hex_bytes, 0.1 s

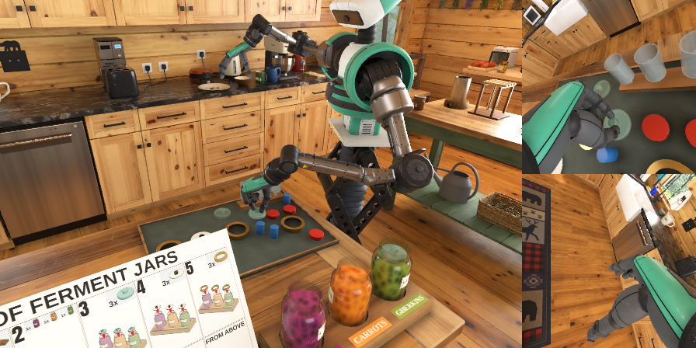R -100 275 1424, 1 100 0, -100 1 5, 96, tips 15 -12 123, 21 106 124, 4 106 125, -13 107 122, -28 104 102. L -7 566 876, 0 100 1, 89 0 -46, 5, tips 15 -31 124, 16 -58 125, 7 -44 67, -10 -40 59, -21 -39 54. Base. Camera 1547, 0 46 89, 100 -1 0

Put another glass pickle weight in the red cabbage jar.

8008008008008008000008008008008008008008008008008008008008008008007768627197FF7FE73AFFF800800800800800800800800800800800800800800800800800800
